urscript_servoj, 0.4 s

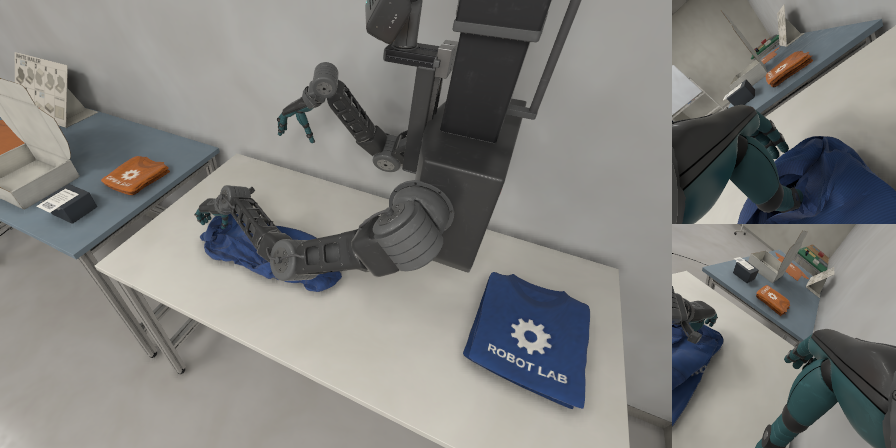R joints 41 16 -19 118 18 -115 27, 539 -171 1124, 0 0 -100, 100 0 0, 96, tips 15 -12 123, 21 106 124, 4 106 125, -13 107 122. L joints 48 3 -43 51 3 -49 41, 747 69 853, 18 -1 -98, -98 0 -18, 50, tips 15 -14 124, 21 -80 125, 4 -79 125, -12 -79 122. Torso joints 389. Base. Camera -59 734 1745, 33 -65 -69, -90 -45 0
servoj([0.7075, 0.2768, -0.3385, 2.0538, 0.3104, -2.0012, 0.4677]) # right
rq_move(0) # right
set_thumb([0.015, -0.012, 0.123]) # right
set_index([0.021, 0.106, 0.124]) # right
set_middle([0.004, 0.106, 0.125]) # right
set_ring([-0.013, 0.107, 0.122]) # right
servoj([0.8338, 0.0484, -0.7442, 0.8818, 0.0580, -0.8521, 0.7115]) # left
rq_move(121) # left
set_thumb([0.015, -0.014, 0.124]) # left
set_index([0.021, -0.080, 0.125]) # left
set_middle([0.004, -0.079, 0.125]) # left
set_ring([-0.012, -0.079, 0.122]) # left
set_torso([0.389])
set_base([0.000, 0.000, 0.0000])

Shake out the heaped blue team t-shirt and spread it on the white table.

servoj([0.8216, 0.0781, -0.7346, 0.9717, 0.0726, -0.9137, 0.6968]) # left
set_index([0.021, -0.079, 0.125]) # left
set_middle([0.004, -0.080, 0.125]) # left
set_ring([-0.012, -0.080, 0.121]) # left
